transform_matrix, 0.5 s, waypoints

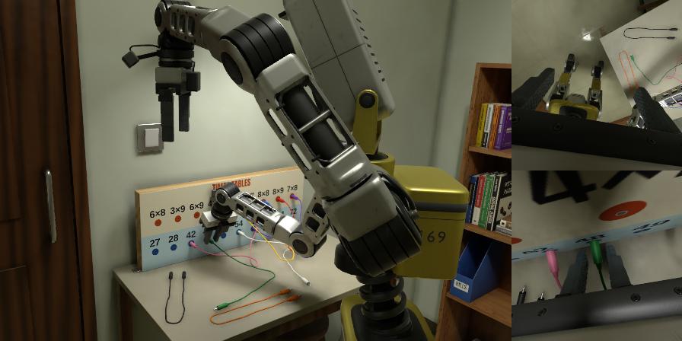R 426 -565 70, 31 -36 -88, -76 -65 0, 26. L 401 -42 523, 0 0 -100, 0 -100 0, 110. Base. Camera 176 805 668, 8 -97 -25, -100 -9 3
right matrix: 0.572 -0.761 0.306 0.426 -0.672 -0.649 -0.357 -0.565 0.470 -0.001 -0.883 0.070; gripper: 0.026
left matrix: 1.000 0.001 0.000 0.401 0.001 -1.000 0.000 -0.042 0.000 0.000 -1.000 0.523; gripper: 0.110
base: 0.000 0.000 0.000

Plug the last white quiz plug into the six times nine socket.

right matrix: 0.810 -0.402 0.426 0.398 -0.356 -0.915 -0.187 -0.545 0.466 0.000 -0.885 0.161
